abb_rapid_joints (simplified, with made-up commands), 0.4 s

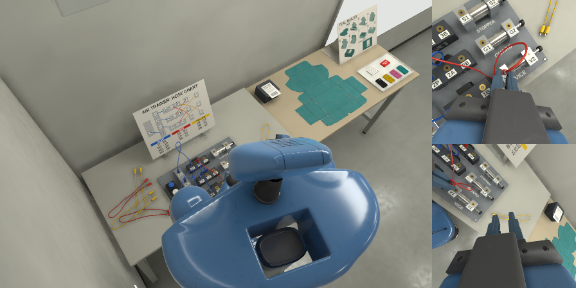R joints 31 -2 142 36 -109 -82, 434 -279 255, 60 30 -74, 79 -37 50, 22. L joints -50 -3 114 -12 -80 21, 397 -92 92, 49 -25 -84, -47 -88 -1, 12. Torso joints 702. Base. Camera -262 286 1586, 49 -20 -85, -32 -95 4
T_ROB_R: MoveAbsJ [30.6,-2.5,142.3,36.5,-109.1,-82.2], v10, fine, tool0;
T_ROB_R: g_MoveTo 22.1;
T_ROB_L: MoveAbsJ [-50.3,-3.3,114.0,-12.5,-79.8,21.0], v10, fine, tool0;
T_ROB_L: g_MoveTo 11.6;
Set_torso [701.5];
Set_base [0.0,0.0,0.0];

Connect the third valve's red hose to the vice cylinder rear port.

T_ROB_L: MoveAbsJ [-50.3,-3.3,113.7,-12.3,-79.5,21.0], v10, fine, tool0;
T_ROB_L: g_MoveTo 0.0;
Set_base [-0.1,0.0,0.0];
